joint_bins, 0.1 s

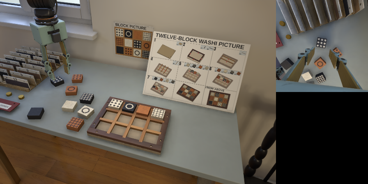R joints -18 54 81 -1 46 -45, 899 276 80, -1 -1 -100, 90 -44 0, 67. Torso joints 143. Camera 193 -326 614, 77 22 -60, 29 -96 3

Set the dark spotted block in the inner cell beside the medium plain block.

127 130 125 128 129 132 97 128
